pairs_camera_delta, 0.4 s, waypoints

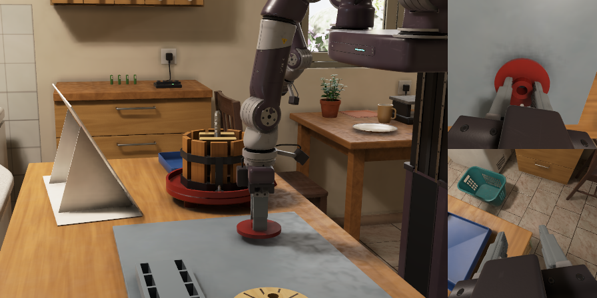R 112 -139 1918, -51 60 62, 67 -17 72, 54. L 72 147 1217, 0 97 24, -5 -24 97, 34. Base. Camera 465, 1 -97 -23

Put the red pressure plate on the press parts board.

R: position x=+0 y=+0 z=+1 rotation rx=-0.1 ry=+0.0 rz=+0.0 | L: position x=-1 y=+14 z=+4 rotation rx=-0.3 ry=+0.0 rz=+0.3 grip=-10 | base forward=+0 left=+0 turn_left=+0.0
